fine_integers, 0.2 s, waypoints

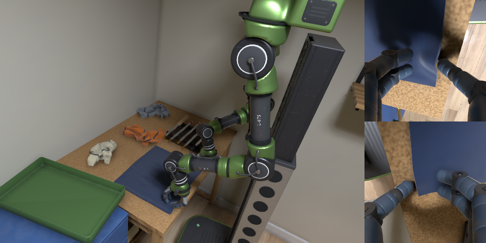R 208 -70 27, 20 -3 -98, 97 -14 21, 30, tips 0 -24 146, 12 23 147, -12 23 147. L 251 224 28, 20 -3 -98, -97 13 -21, 31, tips 0 25 146, 12 -24 146, -12 -23 146. Base. Camera 36 956 939, 25 -81 -52, -92 -37 13
20840,-6959,2692,22483,19521,2011,3017,0,-2436,14551,1151,2280,14656,-1152,2302,14675,25111,22354,2751,-19695,22597,-2382,3120,0,2485,14554,1152,-2362,14623,-1151,-2327,14636,0,0,0

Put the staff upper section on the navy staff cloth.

20667,-6984,2677,22545,19579,1892,3003,0,-2384,14547,1152,2362,14653,-1152,2301,14682,24936,22350,2747,-19739,22653,-2279,3002,0,2399,14577,1151,-2355,14599,-1151,-2376,14650,52,-5,0
